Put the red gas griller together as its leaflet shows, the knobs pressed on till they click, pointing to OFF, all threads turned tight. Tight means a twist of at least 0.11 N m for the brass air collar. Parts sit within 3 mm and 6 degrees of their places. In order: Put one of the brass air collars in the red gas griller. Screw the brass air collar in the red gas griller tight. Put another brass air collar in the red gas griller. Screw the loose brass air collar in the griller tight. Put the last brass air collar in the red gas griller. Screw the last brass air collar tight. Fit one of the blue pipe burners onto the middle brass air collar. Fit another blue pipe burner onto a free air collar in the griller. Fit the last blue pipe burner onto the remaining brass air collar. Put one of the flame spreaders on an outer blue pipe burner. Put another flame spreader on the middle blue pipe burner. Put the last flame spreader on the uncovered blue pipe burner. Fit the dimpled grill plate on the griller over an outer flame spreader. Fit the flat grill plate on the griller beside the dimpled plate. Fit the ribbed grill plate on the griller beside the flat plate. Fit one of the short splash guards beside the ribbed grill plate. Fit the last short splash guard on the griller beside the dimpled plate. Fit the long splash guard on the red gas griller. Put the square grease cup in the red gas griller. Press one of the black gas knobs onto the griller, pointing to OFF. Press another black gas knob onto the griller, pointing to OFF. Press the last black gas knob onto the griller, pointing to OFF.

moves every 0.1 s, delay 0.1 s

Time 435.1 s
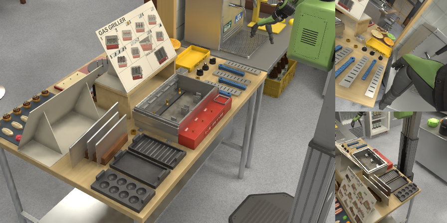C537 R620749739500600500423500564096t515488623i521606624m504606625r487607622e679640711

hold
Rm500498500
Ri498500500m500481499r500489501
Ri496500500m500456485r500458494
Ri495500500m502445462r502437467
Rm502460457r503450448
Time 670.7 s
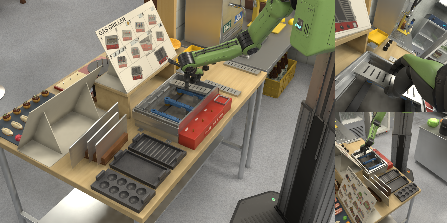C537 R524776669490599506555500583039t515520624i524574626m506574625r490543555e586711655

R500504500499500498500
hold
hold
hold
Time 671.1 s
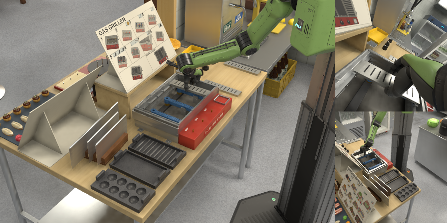C537 R524778669493600506556499583039t514521624i524574626m506574625r490543555e585711654

hold
R500501500
R500502500500500501500t502517496i499491498m500492498
Rt501506499i500497499m500497499
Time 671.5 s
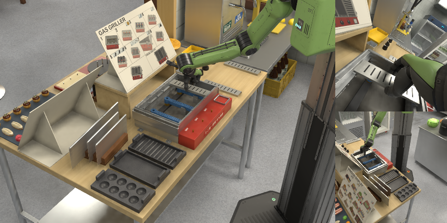C537 R524778669493600506556500583039t514521624i524574626m506574625r490543555e585711654

Rt500499500i500501500m500501500
Rt500498500i500502500m500502500
R500500499t500497500i500503500m500503500
Rt500496500i500504500m500504500
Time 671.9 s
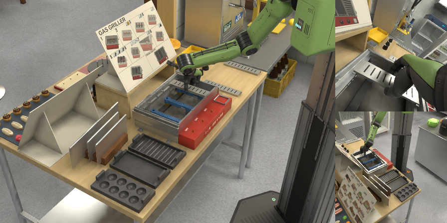C537 R524778669492600505556500583043t514518624i524575625m507576625r490543555e585712654

Rt500494500i500506500m500506500r500498504
Rm500504500r500499505
Rt501497500r500500506
Rr500499506
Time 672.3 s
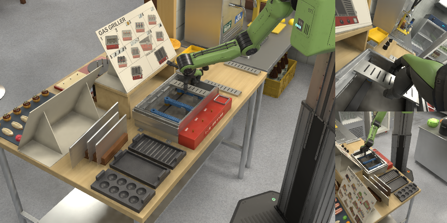C537 R524778668492600505556500583054t514512624i524582625m507581625r490542560e585712654

R500497500t501497500i500502500m500503500
R500484501502500500500r500499503
R500470504504498500500t500498500i500502500r500499502
R501461511505493501500
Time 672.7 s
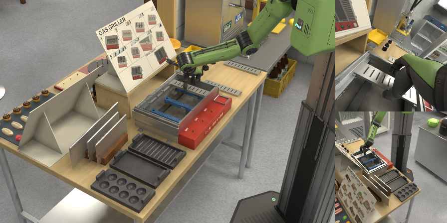C537 R524775669492599506556499583059t515510624i524583625m507584625r490541565e585711655

R501458518507489502500r500500501
R500462529508487499500
R499470539509487495500
R498483543509486494500
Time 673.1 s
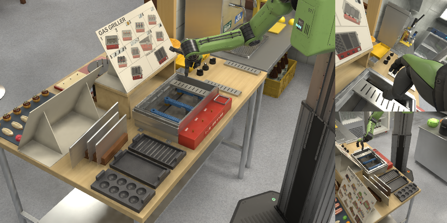C537 R524759676489598514544492590060t515509624i524584625m507584625r490540566e589707666

R499494542507484495500
R500507540505483496500
R501517539503483497500
R501527531500486498500
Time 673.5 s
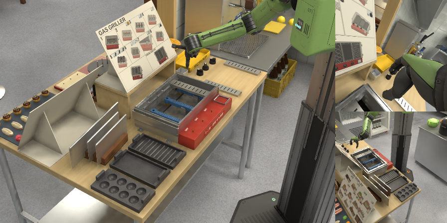C537 R524757696492597523519479596060t515509624i524584625m507584625r490540566e592699677

R501533521497490498500
R500523510497495499500
R500508502
hold
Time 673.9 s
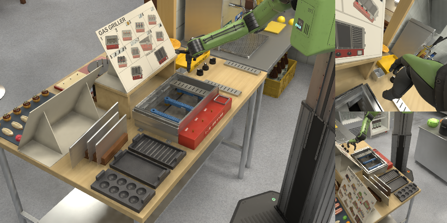C537 R524767704492598520506481598060t515509624i524584625m507584625r490540566e595698679

R501500499
hold
B500500493
B500500480
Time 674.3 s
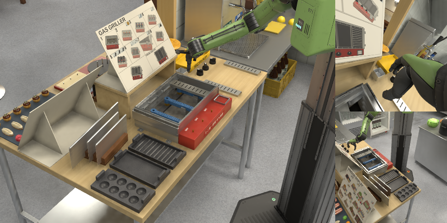C537 R524767704492598520506481598060t515509624i524584625m507584625r490540566e595698679

R501500501 B500500465
B500500452
B500500441
B500500432
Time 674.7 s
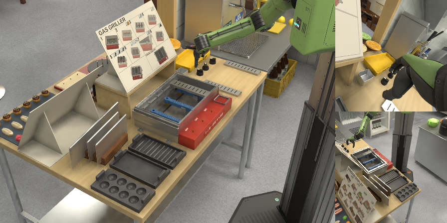C537 R538767717494598520517481597060t515509624i524584625m507584625r490540566e604698683

R501500500 B500500426
B500500424
B500500425
B500500428
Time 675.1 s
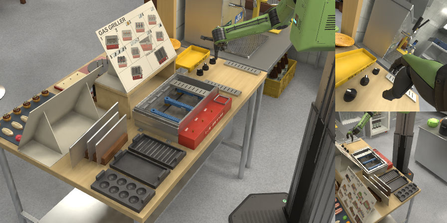C537 R568768736499598521537481591060t515509624i524584625m507584625r490540566e625698689

B500500434
B500500444
B500500455
B500500468
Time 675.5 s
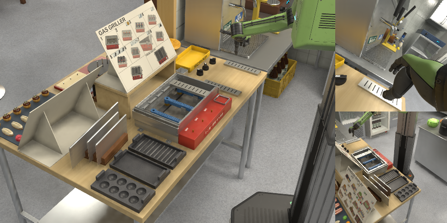C537 R597768748503598521553481582060t515509624i524584625m507584625r490540566e645698691

R499499500 B500500483
R498499500
R498499499
hold
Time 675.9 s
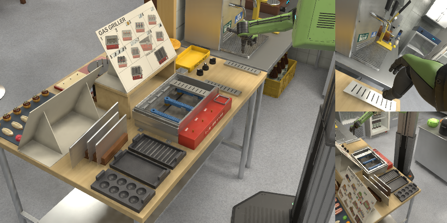C537 R604767750504598521557481580060t515509624i524584625m507584625r490540566e651698691

hold
hold
R498517501497499502500
R496534502494499503500
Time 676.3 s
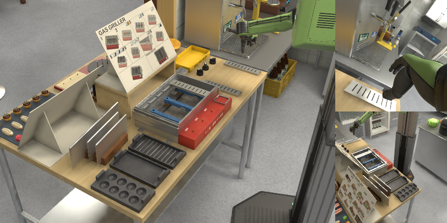C537 R603768749503598521557481580060t515509624i524584625m507584625r490540566e651698691

R495543502492499504500
R494542502493499504500
R496538501494499504500
R499533500495499503500
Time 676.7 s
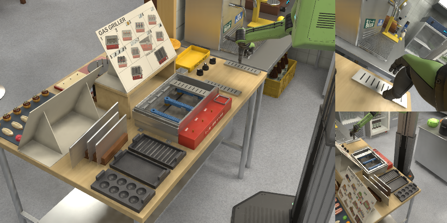C537 R601786750498600510556493582060t515509624i524584625m507584625r490540566e643704686

R501527500496500503500
R500521500497500502500t500505500i500496500m500496500
R500512501498500501500t500512500i500488500m500488500
R500506500t500512500i500488500m500488500
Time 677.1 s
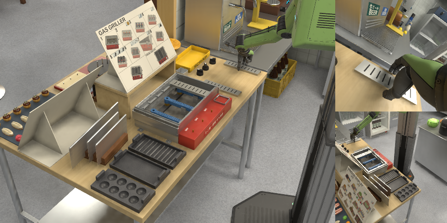C537 R601797750494600503556500583055t515512624i524582625m507582625r490540566e634706684

Rt500511500i500489500m500489500
Rt500502499i499500499m500500499
R500501499500500500500t501511498i499497499m499497498r500500497
R500501500t501520495i499493498m499493497
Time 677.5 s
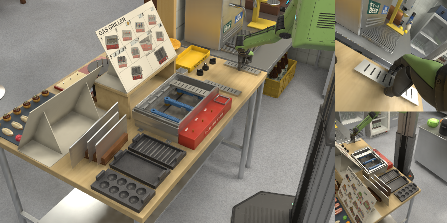C537 R601797750494600503556501583041t515518624i524574625m507574625r490540566e632706683

Rt501520495i499491498m499491497r500500497
Rt502522495i499487498m500488497r500500497
Rt502521495r500500497
Rr500500497
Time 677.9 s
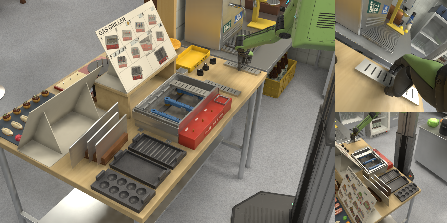C537 R601797750494600503556501583039t515520624i524574625m506574625r490540562e632706683

Rr500500497
R500499500
Rr500501497
hold
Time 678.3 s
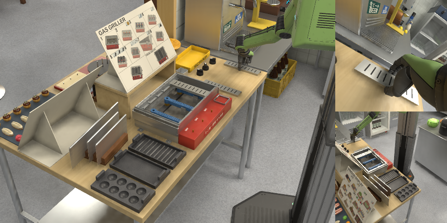C537 R601797750494600503556501583039t515520624i524573625m507574625r490541558e632706683

R500500500
Rr500501499
R499492499501500499500
R498478497503501498500
R495467493505503497500
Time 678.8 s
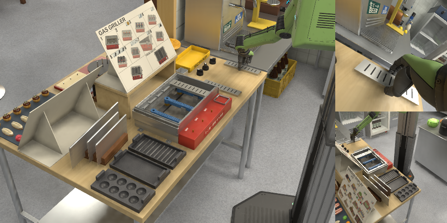C537 R601796750494600504556500583039t515520624i524573625m507574625r490542556e633706684

R491462487504506497500
R485462480503511498500
R480466473502515499500
R476472468501517502500
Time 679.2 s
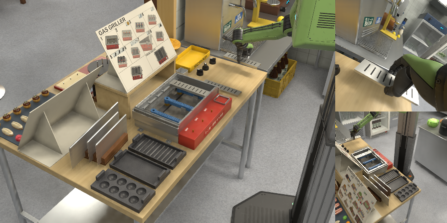C537 R598781745499599510563493577039t515520624i524573625m507574625r490542556e640705685

R474478465501517505500
R475481463502517508500
R475481463502517509500
R476481465502516509500
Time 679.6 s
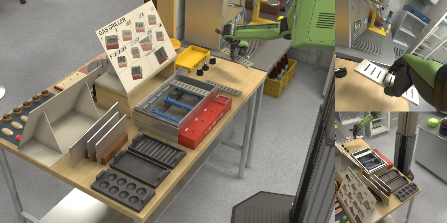C537 R588771731495599513580496559039t515520624i524573625m507574625r490542556e636707682

R476479467501515508500
R482483476500511505500
R491492488
R498498497
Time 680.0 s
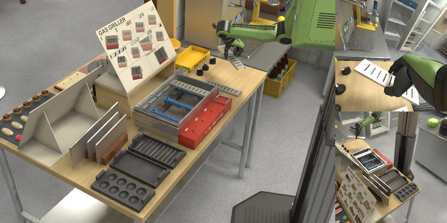C537 R579763719487598517590504543039t515520624i524573625m507574625r490542556e631710677

R500500500500501500500
hold
R500500499500500500500
B500500502
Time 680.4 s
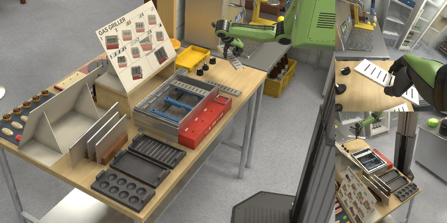C537 R578762718487598518592505540039t515520624i524573625m507574625r490542556e631710677

B500500511
B500500524
R499500499 B500500537
R498499499 B500500548
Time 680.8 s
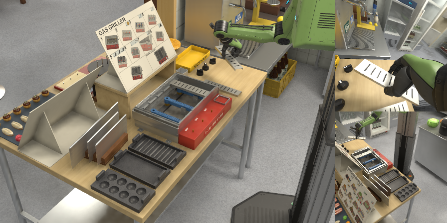C537 R574762716486598517590505543039t515520624i524573625m507574625r490542556e628711676

R498499499 B500500558
B500500566
B500500572
B500500576
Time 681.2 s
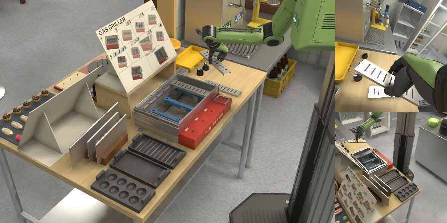C537 R557762705484598515583505555039t515520624i524573625m507574625r490542556e614711673

B500500579
B500500580
B500500578
R500499499 B500500574
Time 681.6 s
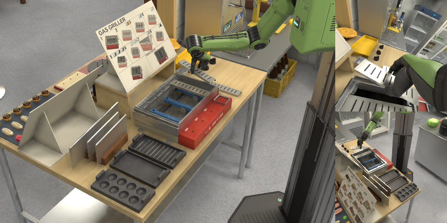C537 R530762679481598510567505574039t515520624i524573625m507574625r490542556e595711664

B500500568
B500500561
B500500552
B500500541
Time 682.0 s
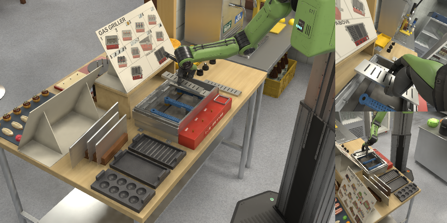C537 R515762657479598507552505585039t515520624i524573625m507574625r490542556e580711652

R501500500 B500500529
B500500516
R501500501
hold
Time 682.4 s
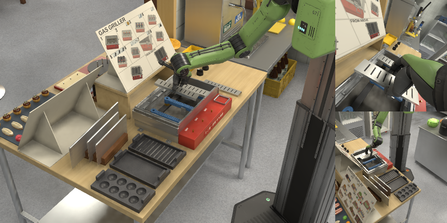C537 R508762642479598505542505591039t515520624i524573625m507574625r490542556e575711646

hold
hold
hold
R500508503501505497500
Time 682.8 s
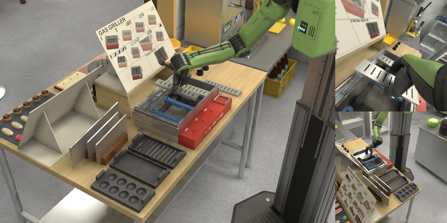C537 R508762642479598505542505591039t515520624i524573625m507574625r490542556e575711646

R501515507501509494500
R500518506501509493500t501522495m499490498r500501500
R500516504501507494500
R500509502500504496500
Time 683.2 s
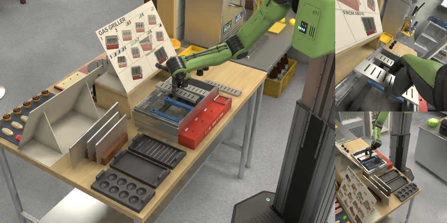C537 R509768645486599508551500586039t515520624i524573625m506574625r490543556e571710642

R501502500500501499500
hold
hold
hold
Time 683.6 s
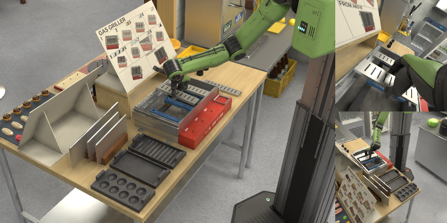C537 R509770645489599508554499584039t514520624i524573625m506574626r490543556e570710640

hold
R499500499
R499500499
hold
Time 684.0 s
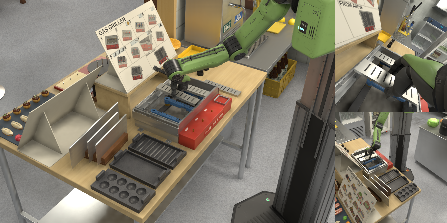C537 R509770645489599508554499584039t514520624i524573625m506574626r490543556e569710640

hold
R499503500500501498500
R499507500499501497500
R501506498499501497500
R504504497
